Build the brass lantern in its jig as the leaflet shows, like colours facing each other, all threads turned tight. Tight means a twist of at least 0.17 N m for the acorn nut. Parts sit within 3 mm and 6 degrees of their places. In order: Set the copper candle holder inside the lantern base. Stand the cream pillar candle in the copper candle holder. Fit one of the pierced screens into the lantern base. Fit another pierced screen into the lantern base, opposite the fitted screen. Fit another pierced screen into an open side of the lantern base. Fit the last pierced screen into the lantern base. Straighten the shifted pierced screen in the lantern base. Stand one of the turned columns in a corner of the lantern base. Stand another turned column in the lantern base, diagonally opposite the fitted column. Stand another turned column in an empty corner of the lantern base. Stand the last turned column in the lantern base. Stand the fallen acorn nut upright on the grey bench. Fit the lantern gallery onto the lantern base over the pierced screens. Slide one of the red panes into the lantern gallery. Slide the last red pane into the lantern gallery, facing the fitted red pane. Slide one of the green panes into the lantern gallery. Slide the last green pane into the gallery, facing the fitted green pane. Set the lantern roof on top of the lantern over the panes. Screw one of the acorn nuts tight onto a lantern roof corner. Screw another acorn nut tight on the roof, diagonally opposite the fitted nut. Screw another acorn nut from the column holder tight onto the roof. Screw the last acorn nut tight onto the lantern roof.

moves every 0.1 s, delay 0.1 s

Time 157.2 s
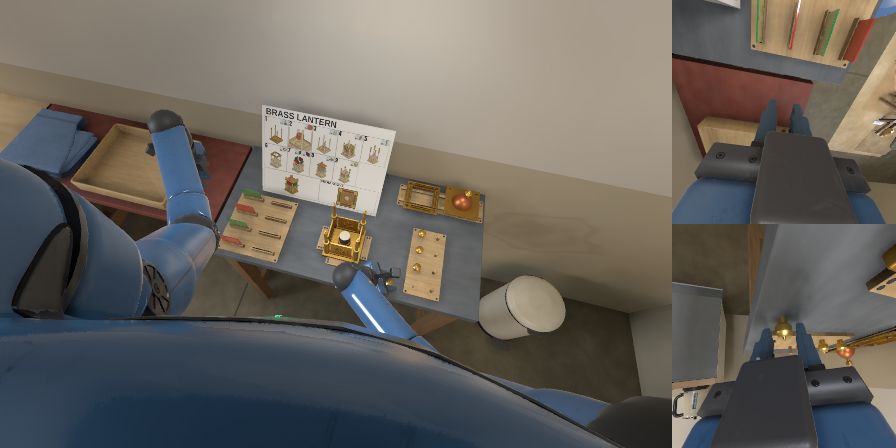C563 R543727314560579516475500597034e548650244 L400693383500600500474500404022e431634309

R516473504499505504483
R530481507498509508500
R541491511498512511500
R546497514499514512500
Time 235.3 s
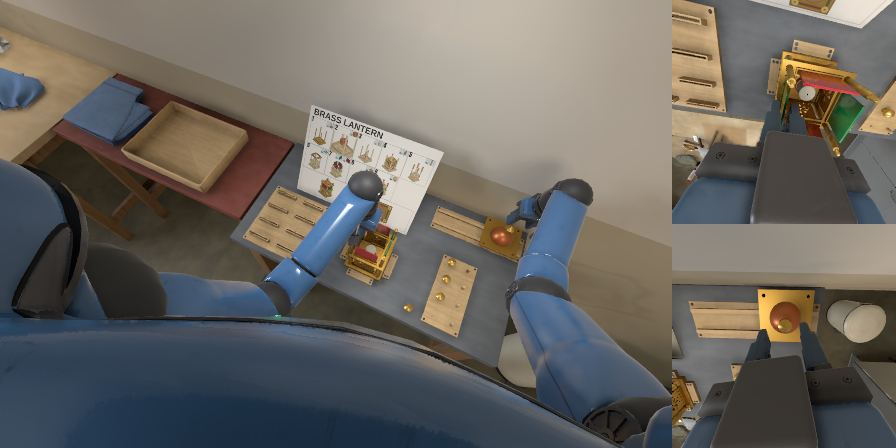C563 R637703352506598520597499474044e588632277 L517696341500600501590500456013e467647279

hold
hold
hold
L499491500
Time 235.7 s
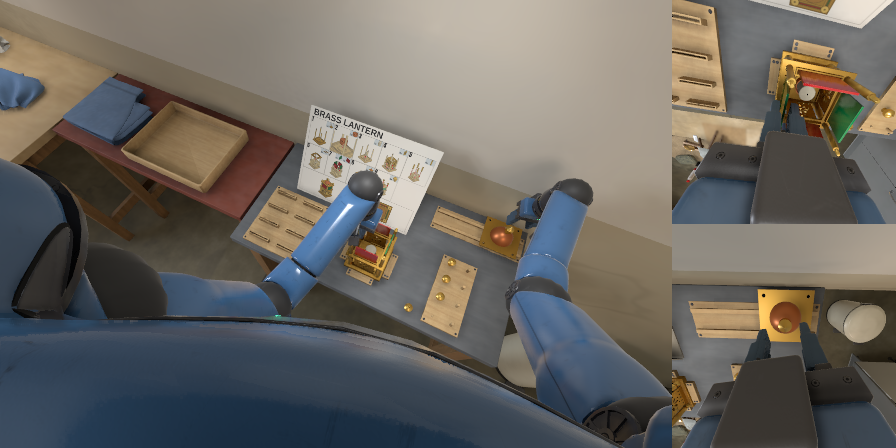C563 R637703352506598520597499474044e588632277 L517696341500600501590500456013e467647279

L498481500
L491473502500497500500
L481471504500494500500
L467480507500490500500
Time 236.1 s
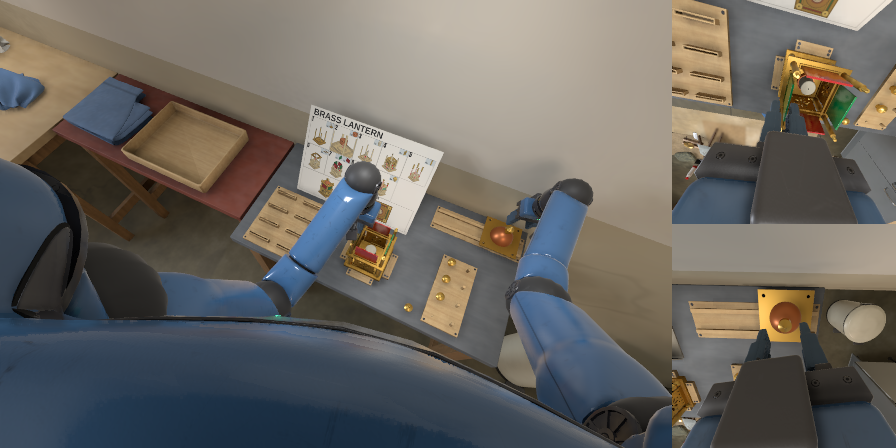C563 R637703352506598520597500474044e588632277 L514687342500600501591500458013e466647280

L456492509500487500500
L452501510499486500500
L452505511499486500500
R500506500500500501500 L452506510500486501500
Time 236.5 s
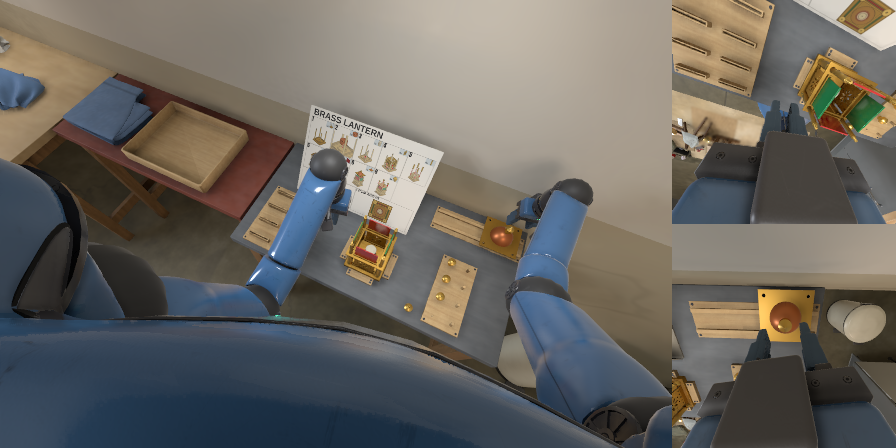C563 R637703352506598520597500474044e588632277 L495684346501600500597499477013e461648278

R500511499 L452506510500486501500
R500508499 L452506510500486501500
L453506511500486501500
L453506511500486501500
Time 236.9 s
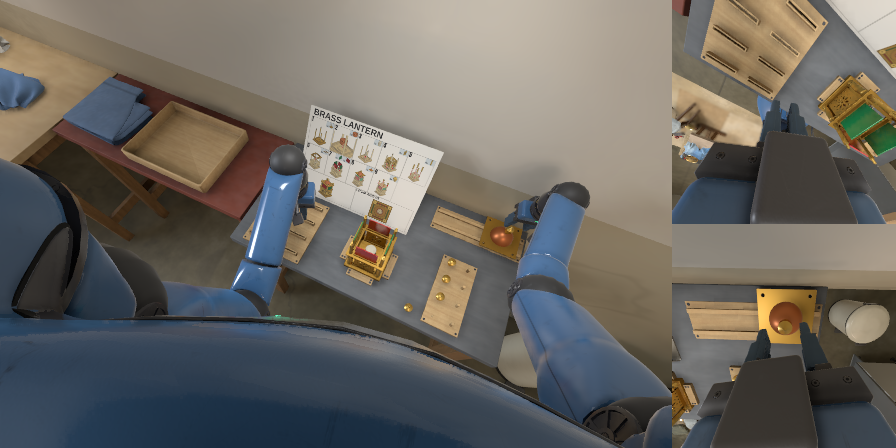C563 R637706352505598520597500474044e588631278 L473687351500600500600500499013e455649276

L455507510500486500500
L468510507500490500500
L483511504500495501500
L493507502501498501500
